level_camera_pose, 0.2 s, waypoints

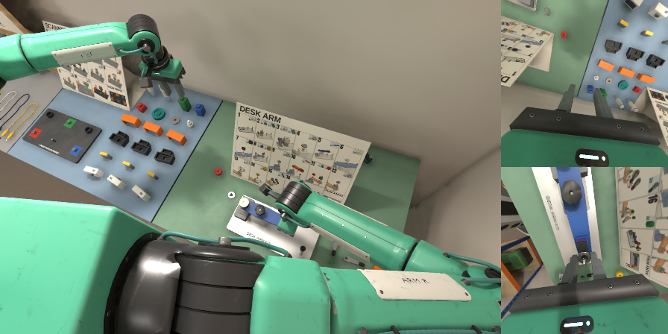R 33 831 203, 0 100 1, 45 -1 89, 25. L -310 647 572, 0 100 0, -95 0 30, 37. Base. Camera 968, -10 90 42, 99 11 0
R508708301500600501545499589025 L423662393500600500405500530037 B500500500

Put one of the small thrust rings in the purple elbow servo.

R508708301500600501545499589040
